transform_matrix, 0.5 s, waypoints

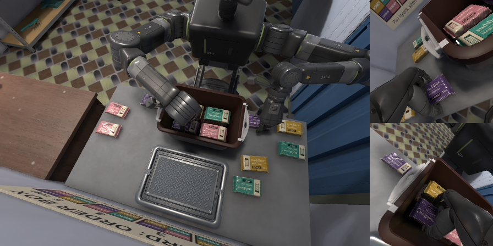R 527 -55 77, 26 0 -97, -97 -2 -26, 35, tips 15 12 124, 15 79 125, 6 45 63, -10 43 56, -22 42 51. L 411 234 20, -14 -2 -99, -99 -10 14, 46, tips 15 -5 124, 15 -88 125, 7 -43 74, -10 -40 66, -22 -39 59. Base. Camera 782 39 666, -40 -15 -90, -27 96 -4
right matrix: 0.018 -0.966 0.258 0.527 -1.000 -0.018 0.004 -0.055 0.001 -0.258 -0.966 0.077; gripper: 0.035; thumb: 0.015 0.012 0.124; index: 0.015 0.079 0.125; middle: 0.006 0.045 0.063; ring: -0.010 0.043 0.056; little: -0.022 0.042 0.051
left matrix: 0.099 -0.986 -0.136 0.411 -0.995 -0.098 -0.015 0.234 0.002 0.137 -0.991 0.020; gripper: 0.046; thumb: 0.015 -0.005 0.124; index: 0.015 -0.088 0.125; middle: 0.007 -0.043 0.074; ring: -0.010 -0.040 0.066; little: -0.022 -0.039 0.059
base: 0.000 0.000 0.000

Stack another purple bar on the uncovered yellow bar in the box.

right matrix: 0.018 -0.968 0.252 0.527 -1.000 -0.018 0.002 -0.055 0.003 -0.252 -0.968 0.081; gripper: 0.037; thumb: 0.015 0.010 0.124; index: 0.015 0.081 0.125; middle: 0.006 0.044 0.064
left matrix: 0.087 -0.986 -0.145 0.411 -0.996 -0.086 -0.016 0.234 0.004 0.146 -0.989 0.018; gripper: 0.022; thumb: 0.015 -0.015 0.124; index: 0.015 -0.076 0.125; middle: 0.007 -0.044 0.073; ring: -0.010 -0.040 0.065; little: -0.021 -0.039 0.059
base: 0.000 0.001 0.000
